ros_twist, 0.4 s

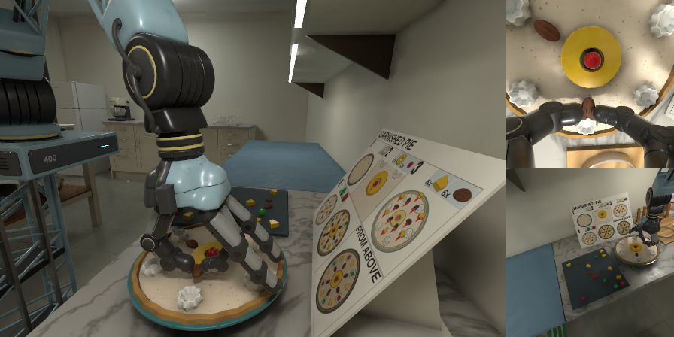R 625 -307 66, 10 -1 -99, 99 -9 10, 10, tips 0 -20 158, 30 116 164, 0 14 160, -30 115 166. Camera 714 -603 305, -4 97 -25, 100 5 3

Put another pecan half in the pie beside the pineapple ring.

twist: {linear: {x: 0.002, y: -0.005, z: -0.034}, angular: {x: 0.00, y: 0.00, z: 0.00}}
gripper: {position: 0.007}
thumb: {thumb_x: 0.000, thumb_y: 0.000, thumb_z: 0.000}
index: {index_x: 0.000, index_y: 0.000, index_z: 0.000}
middle: {middle_x: 0.000, middle_y: 0.000, middle_z: 0.000}
ring: {ring_x: 0.000, ring_y: 0.000, ring_z: 0.000}
